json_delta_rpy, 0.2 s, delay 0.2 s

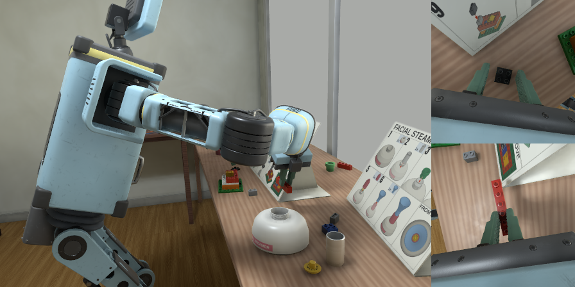R 497 -292 102, 7 38 -92, 97 -25 -3, 14. L 575 167 41, 14 -35 -93, -92 -39 0, 47. Base. Camera -101 -1084 478, 41 88 -24, 90 -43 -7

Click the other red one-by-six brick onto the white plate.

{"right": {"position": {"x": -11.8, "y": 46.2, "z": 5.5}, "rotation": {"roll": 0.1, "pitch": 0.2, "yaw": -1.8}, "grip": 0.00}}
